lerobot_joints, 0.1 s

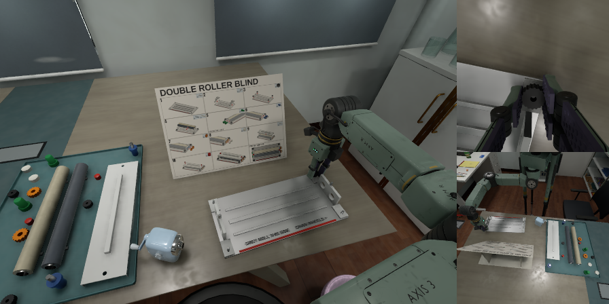R joints 73 91 -92 88 -89 88 -16, 721 -272 782, 0 0 -100, 52 -85 0, 22. Torso joints 613. Base. Head 2 45. Camera 238 3 1346, 71 2 -70, 3 -100 0
{"j1.pos": 73.0, "j2.pos": 91.2, "j3.pos": -91.8, "j4.pos": 88.3, "j5.pos": -88.7, "j6.pos": 88.3, "j7.pos": -16.2, "grip.pos": 18, "t1.pos": 613.5, "forward.pos": 0.0, "left.pos": 0.0, "turn_left.pos": 0.0, "pan.pos": 1.8, "tilt.pos": 44.7}

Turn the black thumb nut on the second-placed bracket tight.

{"j1.pos": 73.0, "j2.pos": 91.5, "j3.pos": -92.1, "j4.pos": 88.3, "j5.pos": -88.3, "j6.pos": 87.9, "j7.pos": 10.3, "grip.pos": 31, "t1.pos": 613.2, "forward.pos": 0.0, "left.pos": -0.1, "turn_left.pos": 0.0, "pan.pos": 1.9, "tilt.pos": 44.8}
